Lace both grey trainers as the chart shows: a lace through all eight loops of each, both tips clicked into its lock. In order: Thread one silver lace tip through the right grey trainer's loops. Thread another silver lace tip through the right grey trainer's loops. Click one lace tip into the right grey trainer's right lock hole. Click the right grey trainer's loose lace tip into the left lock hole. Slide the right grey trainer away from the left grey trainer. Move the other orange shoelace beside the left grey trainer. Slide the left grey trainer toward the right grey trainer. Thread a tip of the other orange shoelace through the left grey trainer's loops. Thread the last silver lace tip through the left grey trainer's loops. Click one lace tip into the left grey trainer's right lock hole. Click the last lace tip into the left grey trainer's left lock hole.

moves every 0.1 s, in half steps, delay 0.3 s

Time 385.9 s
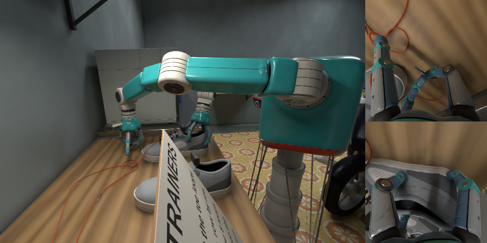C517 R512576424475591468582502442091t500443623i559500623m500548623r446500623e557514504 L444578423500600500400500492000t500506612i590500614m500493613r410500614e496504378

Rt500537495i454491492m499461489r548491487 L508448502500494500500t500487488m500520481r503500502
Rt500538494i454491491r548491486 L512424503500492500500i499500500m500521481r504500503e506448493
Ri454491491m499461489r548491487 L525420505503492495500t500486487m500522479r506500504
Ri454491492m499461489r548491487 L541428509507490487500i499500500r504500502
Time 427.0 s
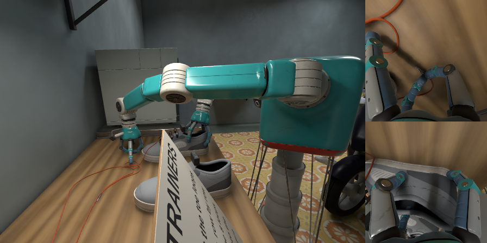C517 R512576424475591468582502442091t500443623i559500623m500548623r446500623e557514504 L443588423500600500403499477000t500506612i596500609m500493613r406500610e496511380

Ri454488491m497465491r548489486 L500482498t500492495i495500504m500511492
Ri454488491m497465491r548489486 L500480498m500512492r499500500
Ri454488491m497465491r548489486 L500474498t500492494m500513490
Ri454488491m497465491r548489486 L502468500t500491493i497500502m500514489r499500499
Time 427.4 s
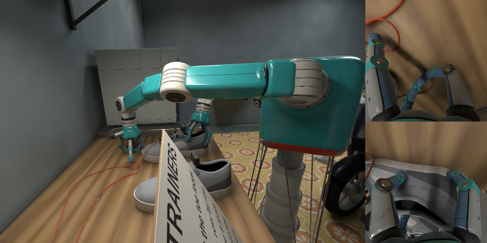C517 R512576424475591468582502442091t500443623i559500623m500548623r446500623e557514504 L443587424500600500403500478000t500506612i593500611m500493612r409500613e496511380

Ri454488491m497465491r548489486 L502464500i497500502m500515488r501500501
Ri454488491m497465491r548489486 L502468500t500490492i497500502m500516487r503500502
Ri454488491m497465491r548489486 L500480498500498498500
Ri454488491m497465491r548489486 Lt500489491i498500502m500517486r501500501
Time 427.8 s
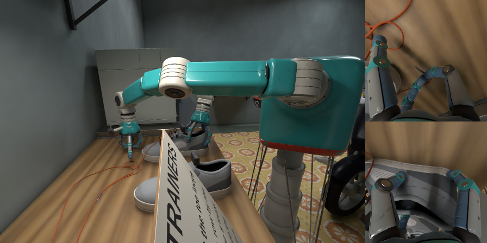C517 R512576424475591468582502442091t500443623i559500623m500548623r446500623e557514504 L443580424500600500403499478000t500506613i589500614m500493613r409500613e496506379

Ri454488491m497465491r548489486 L502496500500500500500i498500501m500518485r503500502
Ri454488491m497465491r548489486 L502496500t500488490i497500502m500519484
Ri454488491m497465491r548489486 Lt500488489i499500500m500520483r501500501
Ri454488491m497465491r548489486 Lt500487489i498500501m500520482r502500501
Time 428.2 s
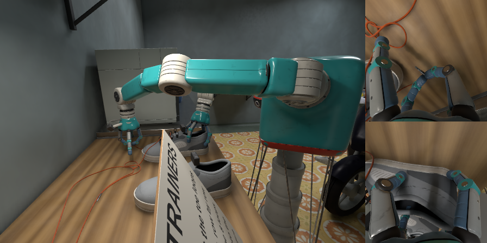C517 R512576424475591468582502442091t500443623i559500623m500548623r446500623e557514504 L443578423500600500403500477000t500506613i587500616m500493613r411500614e496505379

Ri454488491m497465491r548489486 L502490498t500487488m500521481r501500501
Ri454488491m497465491r548489486 L502476498
Ri454488491m497465491r548489486 L506450501t500486487i498500501m500522479r501500500e503464497
Ri454488491m497465491r548489486 L510422502m500523478r499500499
Ri454488491m497465491r548489486 L516404503502500498500t500485486i498500501m500523477r499500499
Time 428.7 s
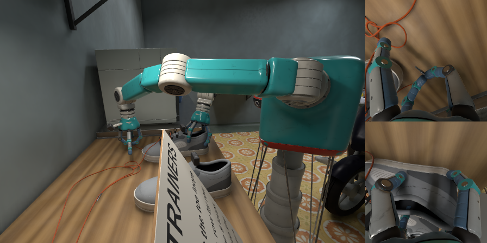C517 R512576424475591468582502442091t500443623i559500623m500548623r446500623e557514504 L443578423500600500403500477000t500506613i584500617m500493613r414500617e496505379

Ri454488491m497465491r548489486 L527408506504500493500i498500501m500524476r502500501
Ri454488491m497465491r548489486 L548428512506502483500t500484485i498500501m500524475r504500502
Ri454488491m497465491r548489486 L575456520511502470500
Ri454488491m497465491r548489486 L591478522515502460500t500483483i498500501m500526473r504500502
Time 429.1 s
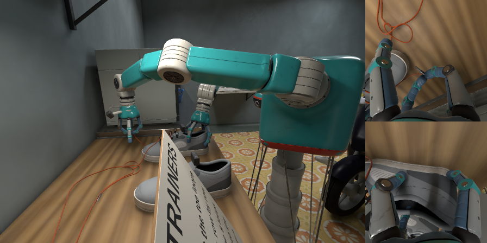C517 R512576424475591468582502442091t500443623i559500623m500548623r446500623e557514504 L445561424501600501403501477000t500506613i582500618m500493613r414500616e498492375

Ri454488491m497465491r548489486 L601490524517502457500i498500502m500526472r504500502
Ri454488491m497465491r548489486 L601500518519500457500
Ri454488491m497465491r548489486 L593508506523494458500t500482482i497500501m500527470r503500502
Ri454488491m497465491r548489486 L580518489526488463500i499500500m500527469r503500502
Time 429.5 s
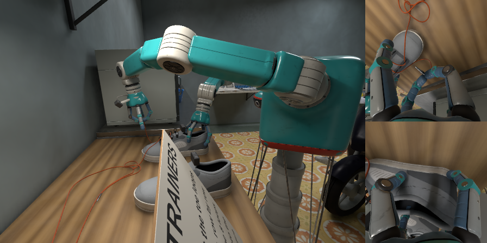C517 R512576424475591468582502442091t500443623i559500623m500548623r446500623e557514504 L459553428520598507404521479000t500506613i580500619m500493613r418500619e498490372

Ri454488491m497465491r548489486 L567528472529484469500t500481481i499500500m500528469
Ri454488491m497465491r548489486 L555530465525484477500i498500501r502500501
Ri454488491m497465491r548489486 L542526468519486486500
Ri454488491m497465491r548489486 L530520476511492494500e510508453
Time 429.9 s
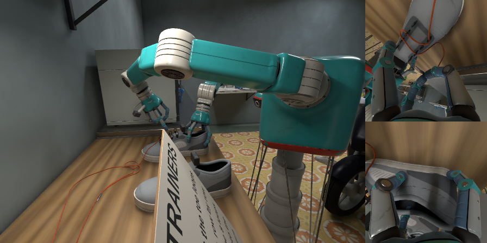C517 R512576424475591468582502442091t500443623i559500623m500548623r446500623e557514504 L480554430547585524416551482000t500506613i577500621m500493613r422500621e497494360

Ri454488491m497465491r548489486 L518512483506496499500e508498473
Ri454488491m497465491r548489486 L510506490
Ri454488491m497465491r548489486
Ri454488491m497465491r548489486
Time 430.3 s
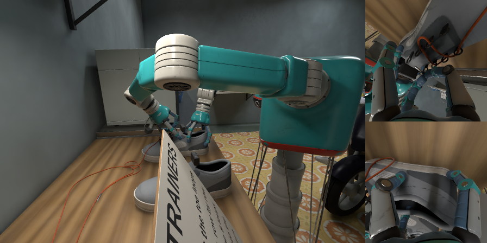C517 R512576424475591468582502442091t500443623i559500623m500548623r446500623e557514504 L489560423553575540424563483000t500506613i576500622m500493613r424500622e499498344

Ri454488491m497465491r548489486
Ri454488491m497465491r548489486
Ri454488491m497465491r548489486 L501498496
Ri454488491m497465491r548489486 L504498491
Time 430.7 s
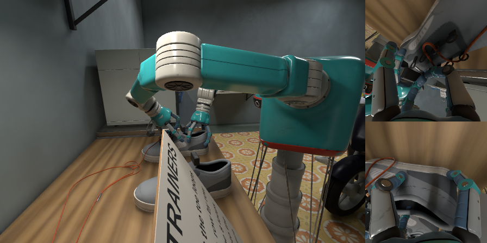C517 R512576424475591468582502442091t500443623i559500623m500548623r446500623e557514504 L490561422552575541424563483000t500506613i576500622m500493613r424500622e499498343

Ri454488491m497465491r548489486 L507500487
Ri454488491m497465491r548489486 L509502486498502500500
Ri454488491m497465491r548489486 L509504486
Ri453488491m497465491r548489486 L512506484
Rt500538494i454488492m497465491r548489486 L509502488
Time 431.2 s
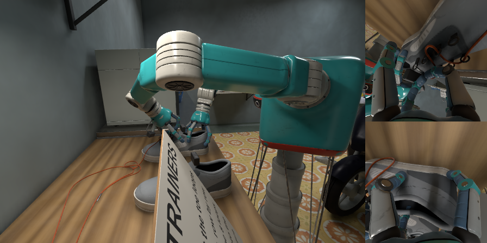C517 R512576424475591468582502442091t500443623i559500623m500548623r446500623e557514504 L491561421552575541424563483000t500506613i576500622m500493613r424500622e500497341

Rt500537494i454488492m497465491r548488486 L504498491497502497500
Ri454488491m497465491r548488486 L501496494493506496500
Ri453488491m497465491r548488486 L501496496486512497500
Ri454488491m497465491r548488486 L503496497480516496500
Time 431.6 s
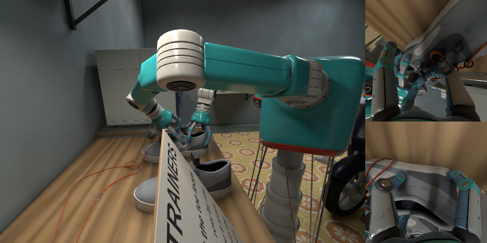C517 R512577424475592468582503443091t500443623i559500623m500548623r446500623e557514504 L492562418553575540424563483000t500506613i576500622m500493613r424500622e500497339

Ri454488492m497465491r548488486 L504500499478518495500
Ri454488491m497465491r548488486 L504500499482514496500
Ri454488492m497465491r548488486
Ri454488491m497465491r548488486
